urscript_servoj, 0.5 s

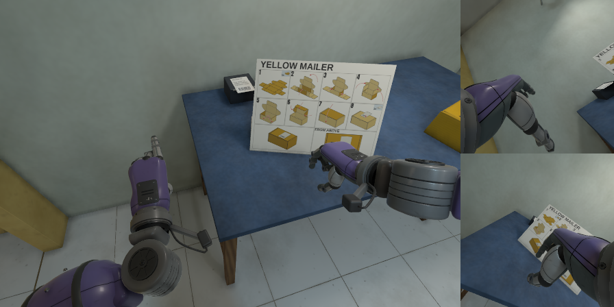R joints 93 73 -102 130 15 -45 80, 450 -201 170, 23 10 -97, 95 20 25, 25, tips 15 20 124, 15 74 126, 6 44 74, -10 41 66. L joints 25 37 -53 128 -63 -77 80, 451 155 205, 79 22 -58, -56 -14 -82, 72, tips 15 12 123, 15 -106 124, 6 -44 74, -10 -40 66. Torso joints 481. Base. Head 0 48. Camera 139 0 590, 67 0 -74, 0 -100 0
servoj([1.6230, 1.2728, -1.7886, 2.2772, 0.2533, -0.7937, 1.3951]) # right
rq_move(190) # right
set_thumb([0.015, 0.020, 0.124]) # right
set_index([0.015, 0.074, 0.126]) # right
set_middle([0.006, 0.044, 0.074]) # right
set_ring([-0.010, 0.041, 0.066]) # right
servoj([0.4333, 0.6420, -0.9188, 2.2391, -1.1072, -1.3422, 1.3989]) # left
rq_move(64) # left
set_thumb([0.015, 0.012, 0.123]) # left
set_index([0.015, -0.106, 0.124]) # left
set_middle([0.006, -0.044, 0.074]) # left
set_ring([-0.010, -0.040, 0.066]) # left
set_torso([0.481])
set_base([0.000, 0.000, 0.0000])
set_head([0.0010, 0.8364])

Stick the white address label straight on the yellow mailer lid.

rq_move(189) # right
rq_move(65) # left
set_index([0.015, -0.105, 0.124]) # left
set_middle([0.006, -0.044, 0.073]) # left
set_ring([-0.010, -0.040, 0.065]) # left
set_base([0.013, 0.085, -0.1128])
